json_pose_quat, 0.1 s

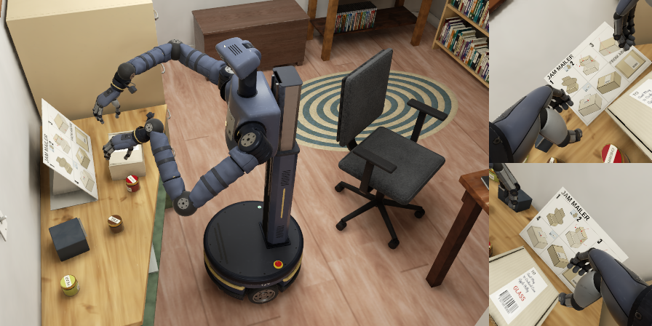R 609 -215 216, 7 3 -100, 93 35 7, 52, tips 14 13 124, 22 81 126, 4 79 125, -12 80 122, -28 82 109. L 583 20 206, 33 -6 -94, -93 16 -33, 50, tips 15 -15 124, 21 -80 125, 4 -79 125, -13 -80 121, -28 -82 109. Base. Camera 412 1488 1513, -17 -70 -69, -98 22 1
{"right": {"position": [0.609, -0.215, 0.216], "rotation": [0.020, 0.568, 0.822, 0.030], "gripper": 0.052, "thumb": [0.014, 0.013, 0.124], "index": [0.022, 0.081, 0.126], "middle": [0.004, 0.079, 0.125], "ring": [-0.012, 0.080, 0.122], "little": [-0.028, 0.082, 0.109]}, "left": {"position": [0.583, 0.020, 0.206], "rotation": [0.108, -0.633, 0.756, -0.131], "gripper": 0.050, "thumb": [0.015, -0.015, 0.124], "index": [0.021, -0.080, 0.125], "middle": [0.004, -0.079, 0.125], "ring": [-0.013, -0.080, 0.121], "little": [-0.028, -0.082, 0.109]}, "base": [0.000, 0.000, 0.000]}

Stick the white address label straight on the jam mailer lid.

{"right": {"position": [0.610, -0.216, 0.220], "rotation": [0.025, 0.573, 0.819, 0.030], "gripper": 0.051, "index": [0.021, 0.079, 0.126], "ring": [-0.013, 0.080, 0.122]}, "left": {"ring": [-0.013, -0.080, 0.122]}}
